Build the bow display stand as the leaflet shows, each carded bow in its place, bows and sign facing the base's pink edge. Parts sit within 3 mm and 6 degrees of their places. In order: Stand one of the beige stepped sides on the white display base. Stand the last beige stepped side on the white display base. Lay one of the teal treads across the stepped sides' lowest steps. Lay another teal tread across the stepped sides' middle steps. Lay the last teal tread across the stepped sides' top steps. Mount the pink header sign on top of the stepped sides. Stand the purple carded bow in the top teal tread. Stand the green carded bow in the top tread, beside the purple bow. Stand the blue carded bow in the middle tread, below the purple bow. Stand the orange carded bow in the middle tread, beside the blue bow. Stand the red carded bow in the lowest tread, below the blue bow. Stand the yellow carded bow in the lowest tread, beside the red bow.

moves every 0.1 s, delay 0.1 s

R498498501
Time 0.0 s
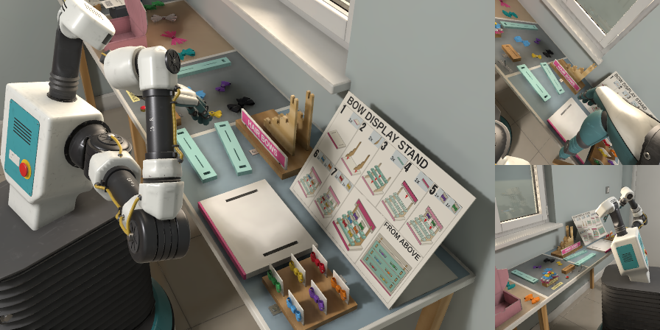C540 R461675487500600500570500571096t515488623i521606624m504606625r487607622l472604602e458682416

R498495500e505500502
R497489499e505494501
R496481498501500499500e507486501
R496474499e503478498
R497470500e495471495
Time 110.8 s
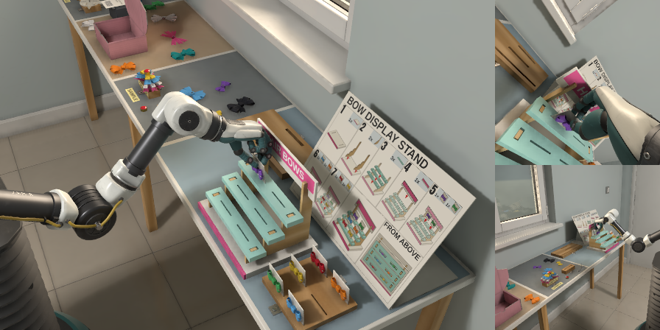C540 R505702492539591487583472548006t514536624i524557625m506557625r490543556l478542551e411713461

Rr500498507l500498505
Rr500500504
R498498500t500500501r500500504l500500502
Rr500500502l501500502
R498497500r500500502
R496489499
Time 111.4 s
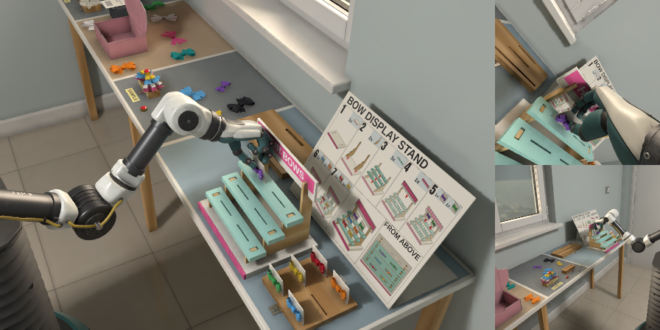C540 R505702492539591487583472548012t515533625i523561625m506560625r490541564l478540557e411714461

R493480497r500499501l500500502
R491475493r500499501
R492477487r500499501
R497490476500501501500
R502504467499501502500
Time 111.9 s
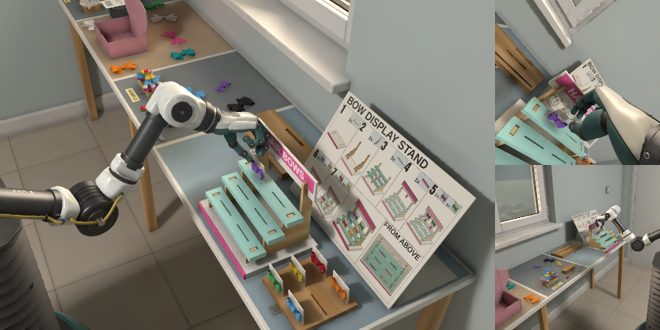C540 R502694489539591487583471548012t515533625i523561625m506560625r490540566l479539559e413711462

R506514458
R508516453499501502500
R508517451499501502500
R508516451499501502500
R507517450499501502500
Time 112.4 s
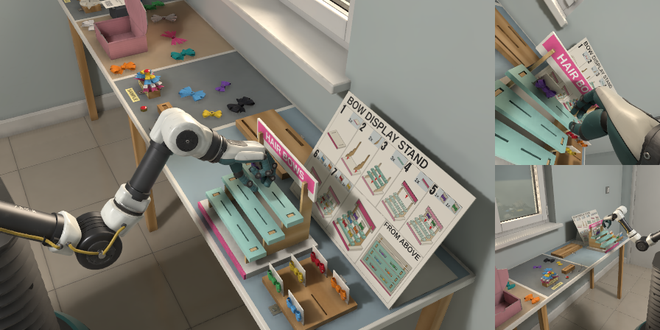C540 R506700467536592485584475547012t515533625i523561625m506560625r490540566l479539559e418717440

R508517449499501502500
R508517450499501501500
R508517452499501501500
R507518458499501502500
R506519466
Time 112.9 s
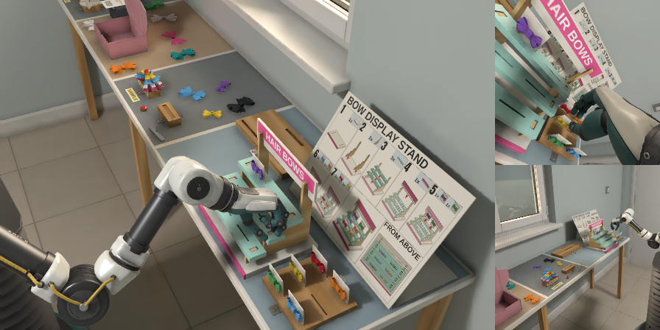C540 R511711440533593482586479546012t515533625i523561625m506560625r490540566l479539559e419718407

R504520480
R501517492
R500510499
R499502500
hold
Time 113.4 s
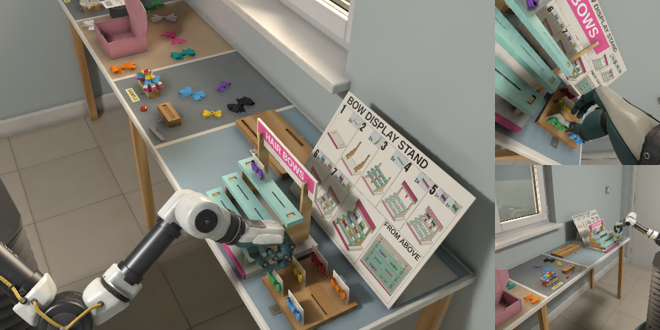C540 R514720430531593482586480546012t515533625i523561625m506560625r490540566l479539559e416716394

hold
hold
R500505500
R500512501
R500514501500501501500
R499510501t500506500i500495500m501495500
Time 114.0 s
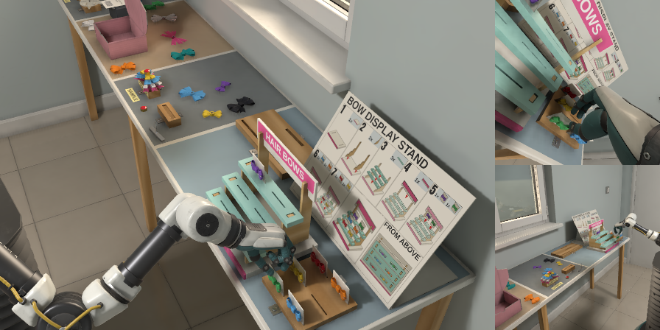C540 R514723430531593482587480546012t515533625i523561625m506560625r490540566l479539559e415717394

R499505500
R499503500t500506500i500494500m500495500
Rt500506500i500494500m500495500
Ri500494500m500495500
Rt500505498i500498499m500499499
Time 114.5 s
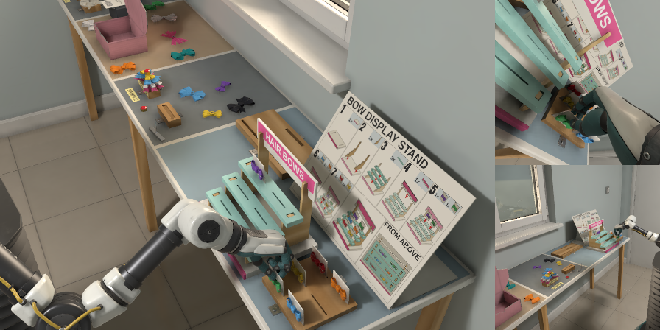C540 R514727430530593481587481545000t515540625i524555626m506555626r490540566l479539559e414719395

Rt501509496i499498498m499498498r500501498l500500498
Rt501514494i498496497m499496497r500500497
Rt501512495r500500497l501500497
Rt501511496i499494498m500494497r500500497
Rr500500497l501501498
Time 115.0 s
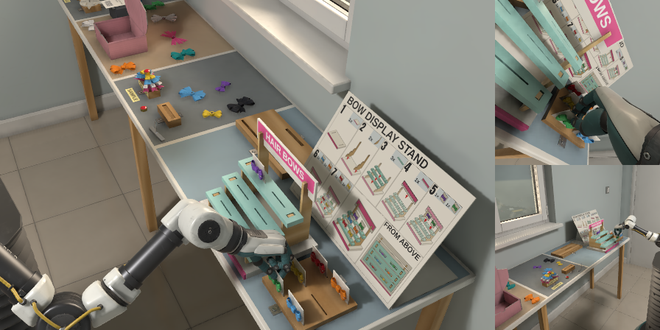C540 R514727430530593481587481545000t515542624i523554625m506555625r490540563l479539557e414719395

R499497500r500500497l501501498
R498489500
R497480500r500500497l500500498
R497475500
R497478499r500501498l500500498
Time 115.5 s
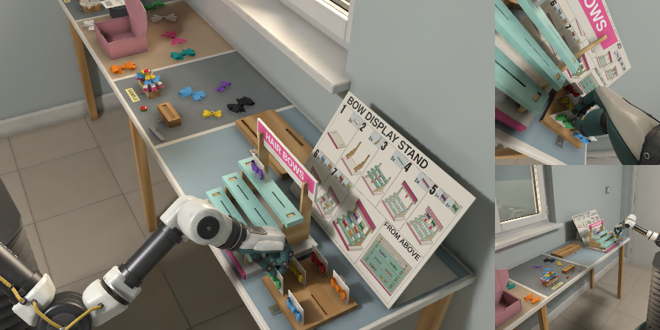C540 R514724430530593481587481545000t515541624i524554625m507554625r490540559l479540554e415718395

R498485499
R498494500
Rr499501499l500501499
hold
R499498500
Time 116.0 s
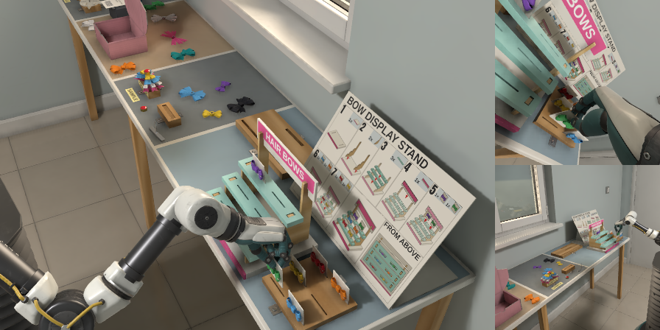C540 R514718430530593481587481545000t515541624i524554625m507554625r490541557l479541552e417716394

Rt502511496r500501499l500501499
hold
R498493502499500499500
R498485505
R497473511500500499500
R497463515500500498500
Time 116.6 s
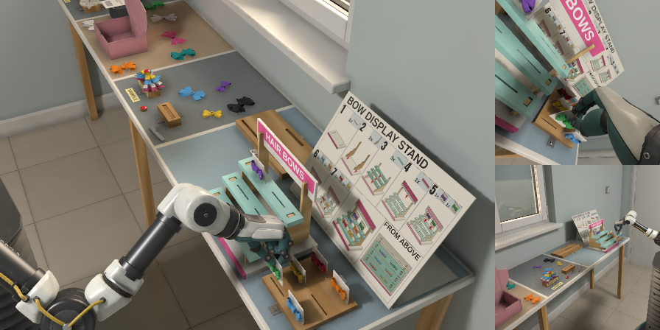C540 R513716431531593480587481545000t515541624i524554625m507554625r490542556l478542551e418716396

R496457519500500497500
R495456524500500497500
R494463532500500497500
R494475541499500497500
R493487548499500498500
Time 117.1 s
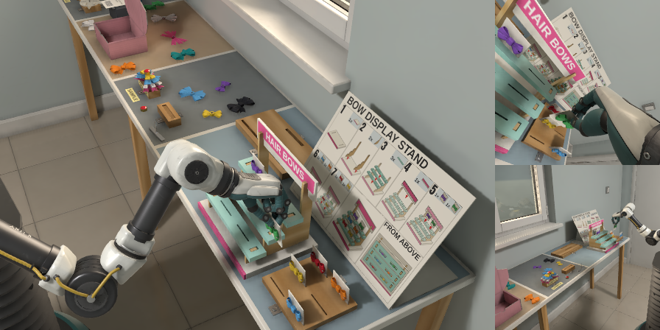C540 R512696442535592481586476545000t515541624i524554625m507554625r490542556l478542551e425713414

R492494550500500498500
R494498545500500497500
R496501538
R501505528
R505508518500500499500
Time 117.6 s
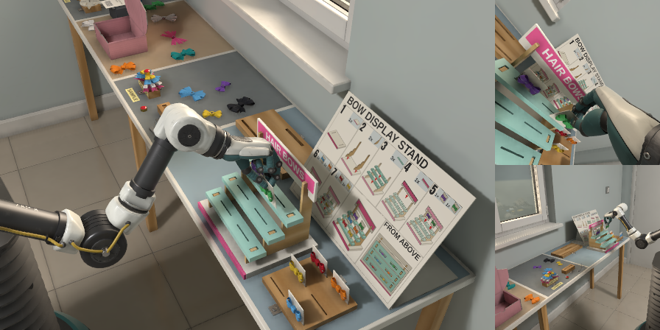C540 R509694466539590480585473546000t515541624i524554625m507554625r490542556l478542551e421713444

R506507508
hold
R499499500
hold
hold
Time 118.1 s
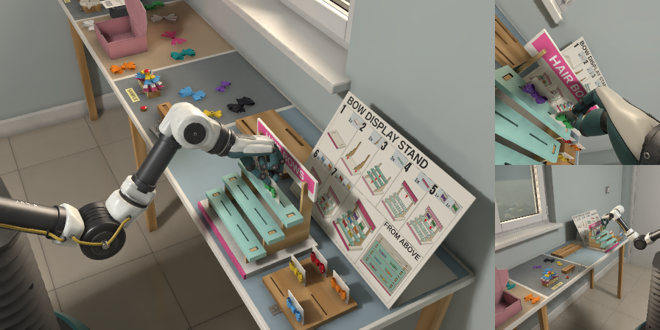C540 R511697471539590480585473546000t515541624i524554625m507554625r490542556l478542551e419713447

hold
hold
R503500502500499499500
R506502503500498499500
R505502502
R503502501
